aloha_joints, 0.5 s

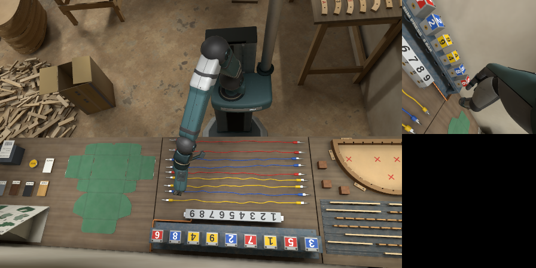R joints 24 13 115 4 -34, 574 -231 310, 10 -41 -91, 99 5 9, 13, tips 15 27 124, 15 66 125, 6 44 74. Torso joints 700. Base. Camera 755 30 1388, -37 -14 -92, -5 99 -14
[0.413, 0.229, 2.010, 0.068, -0.588, 0.14, 0.015, 0.027, 0.124, 0.015, 0.066, 0.125, 0.006, 0.044, 0.074, 0.700, 0.000, 0.000, 0.000]

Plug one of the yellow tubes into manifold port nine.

[0.464, 0.537, 1.983, -0.257, -0.708, 0.14, 0.015, 0.027, 0.124, 0.015, 0.067, 0.125, 0.006, 0.043, 0.074, 0.700, 0.000, 0.000, 0.000]
